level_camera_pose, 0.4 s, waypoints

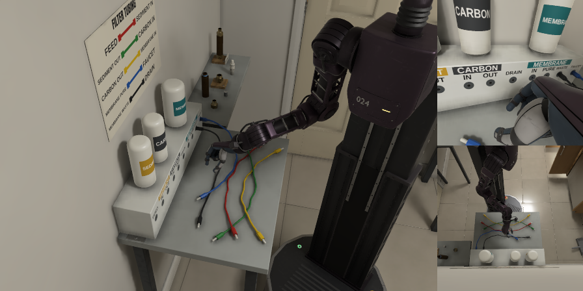R -24 925 936, -43 84 -34, -63 0 78, 17, tips 12 19 104, 13 60 105, 5 37 62, -8 34 55, -18 33 50. Base. Camera 1851, 0 67 75, 100 0 0
R494731484457584466437500578017t500500500i500500500m500500500r500500500l500500500 B500500500

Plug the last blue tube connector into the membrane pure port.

R492734480458584465437500577000t502521494i503480494m500500498r500500498l500500499
